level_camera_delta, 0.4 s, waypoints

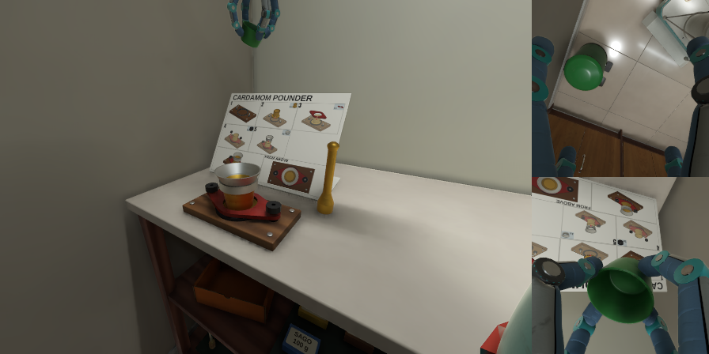R -28 -129 532, -13 93 34, -47 -36 81, 45, tips 0 -28 123, 29 0 122, 0 30 123, -30 0 123. L -422 -56 -86, 0 100 0, 77 0 64, 126, tips 0 73 123, 73 0 123, 0 -73 123, -73 0 123. Base. Head -40 23. Camera 263, 0 39 92, 100 0 0

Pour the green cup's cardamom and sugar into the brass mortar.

R576532584509445465485t500508498i486503495m500485495r514503495 L500500500500500500500
